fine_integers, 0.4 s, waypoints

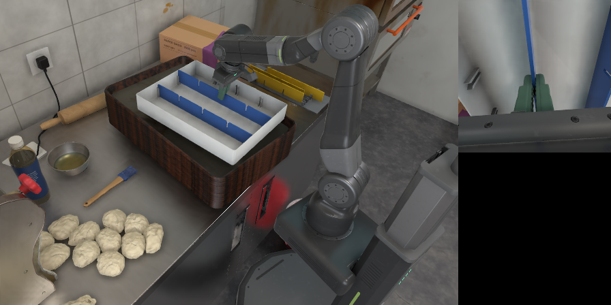R 544 81 1019, 18 5 -98, -27 96 0, 3. Base. Camera -266 757 1766, 53 -48 -69, -61 -79 8
54402,8101,101868,-3970,29335,341,348,0,0,0

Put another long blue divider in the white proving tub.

54387,8042,100805,-3984,29392,341,1848,-8,-4,-5
